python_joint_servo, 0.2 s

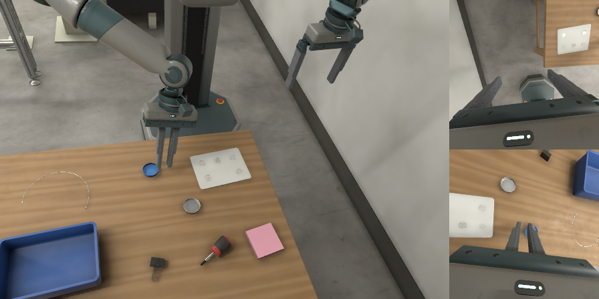R joints 100 41 -118 100 -110 68 -112, 703 -311 54, 33 -19 -92, -8 -98 18, 18. L joints 101 26 -88 88 -80 97 -118, 650 118 240, 0 0 -100, 0 -100 0, 128. Torso joints 661. Camera 1209 -418 773, -55 31 -78, 32 94 14
right.servo_j([1.752, 0.719, -2.067, 1.739, -1.924, 1.179, -1.959])
right.gripper.move(0.018)
left.servo_j([1.770, 0.455, -1.545, 1.527, -1.398, 1.690, -2.055])
left.gripper.move(0.128)
torso.move(0.661)

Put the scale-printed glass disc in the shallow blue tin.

right.servo_j([1.748, 0.787, -2.105, 1.818, -2.059, 1.176, -1.889])
right.gripper.move(0.017)
left.servo_j([1.770, 0.454, -1.545, 1.526, -1.398, 1.691, -2.057])
